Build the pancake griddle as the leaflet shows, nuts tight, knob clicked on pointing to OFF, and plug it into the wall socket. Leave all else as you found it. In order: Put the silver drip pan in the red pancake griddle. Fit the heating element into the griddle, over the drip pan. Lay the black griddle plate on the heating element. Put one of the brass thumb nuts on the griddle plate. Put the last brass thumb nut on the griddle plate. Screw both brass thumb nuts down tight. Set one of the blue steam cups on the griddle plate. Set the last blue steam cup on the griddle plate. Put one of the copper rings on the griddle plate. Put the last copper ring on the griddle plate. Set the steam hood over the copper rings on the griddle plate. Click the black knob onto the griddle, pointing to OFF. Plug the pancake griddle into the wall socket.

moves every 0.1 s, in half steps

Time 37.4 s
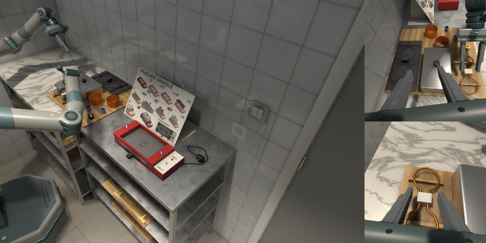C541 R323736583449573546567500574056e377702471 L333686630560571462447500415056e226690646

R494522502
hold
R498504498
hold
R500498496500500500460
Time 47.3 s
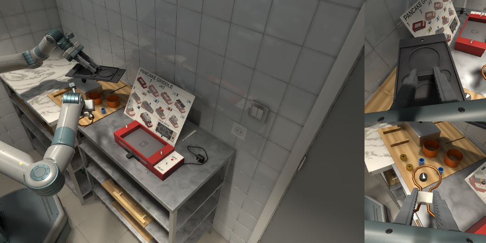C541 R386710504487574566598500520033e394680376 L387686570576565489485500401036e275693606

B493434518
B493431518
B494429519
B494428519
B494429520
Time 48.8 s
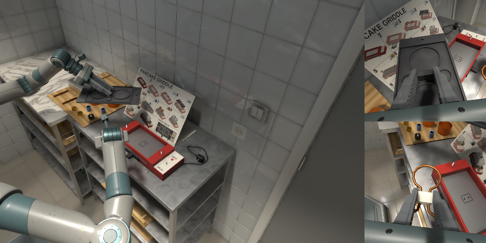C541 R430710451475573563593500536033e459680327 L420686516576565502503501400036e302693533

B499493502
hold
hold
hold
hold
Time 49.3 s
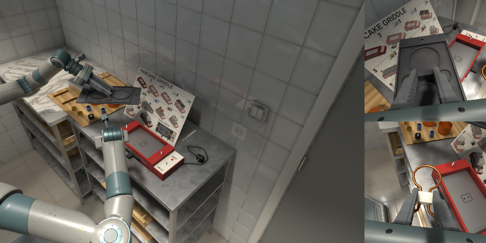C541 R430710451475574563593500537033e460680326 L419686516576565502503500400036e302693532

hold
hold
hold
hold
R508498512500494500500
R523502528500488500500
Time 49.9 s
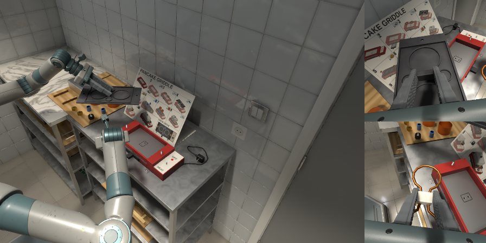C541 R430710451475573563593500537033e460680327 L419686515576565503503500400036e303693532

R547506551500478500500
R565512569500470500500
R580514582500464498500
R586518586502462498500
R588520586502462498500
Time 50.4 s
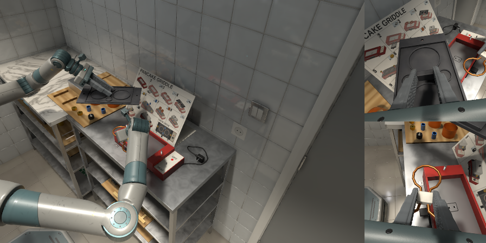C541 R444713465461573556583501556033e462684345 L420686515576565503503500400036e303693532

R586526582502464498500
R575534569502468496500
R559546553500474496500
R535556529
R516560514500492498500
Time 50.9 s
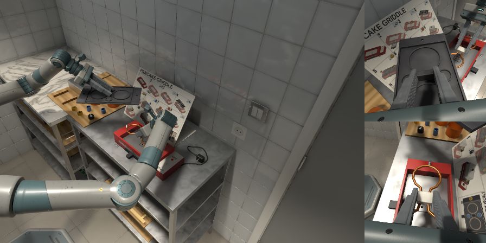C541 R459721479450573546568500573033e460687370 L420686516576565502503500400036e302693532

R504554502500498498500
R500540498
R498522498
hold
hold
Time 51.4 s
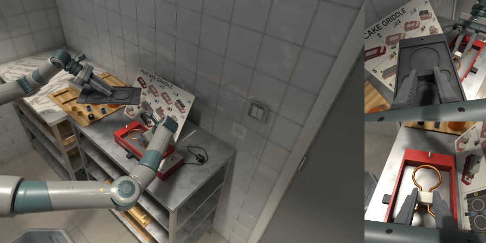C541 R460730479450573546567500574033e459690371 L419686515576565503503500400036e302693532

hold
hold
R498500496
R498506496
R500512496
R500516498
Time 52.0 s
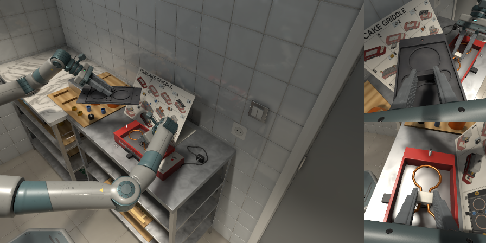C541 R460731479450574546567500574033e459691370 L419686515576565503503500400036e302693532

R498514498
R498510498
R498506498
hold
hold
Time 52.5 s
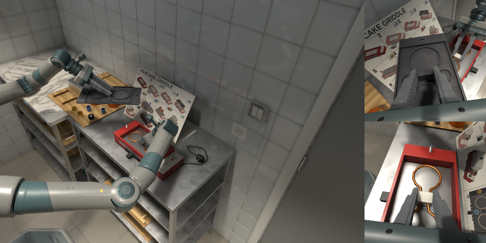C541 R460734479450573546567500574033e458692371 L419686515576565502503500400036e302693532

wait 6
R498498498
R498502498
R498510498
R498514496
R498522496
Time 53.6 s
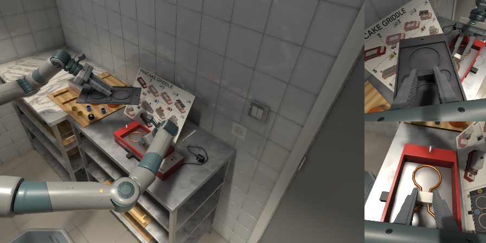C541 R460734479449573546567500574033e458693371 L419685515576565503503500400036e302693532

R498528496
R498536498
R498542498
R498546498
R498546498
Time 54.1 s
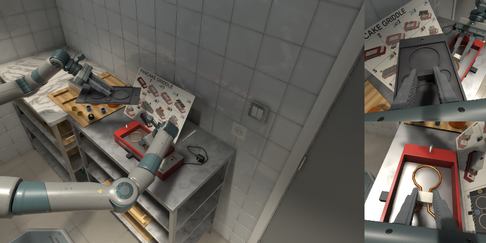C541 R460735479449572547567499574033e458694371 L419685515576564503503500400036e303693532

R500548496
R500546496
R500540496
R500532496
R500518496
